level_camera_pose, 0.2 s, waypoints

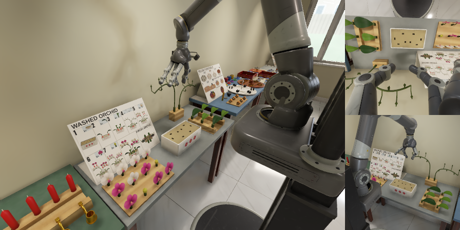R 53 273 903, 0 100 0, -65 0 -76, 34, tips 0 -30 176, 30 125 157, 0 27 178, -30 125 157. Base. Camera 642, 1 48 88, 100 -3 0
R513568476500600500435500424034t500500500i500500500m500500500r500500500 B500500500

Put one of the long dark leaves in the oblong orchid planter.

R513576476500600500435500424034 B500500499
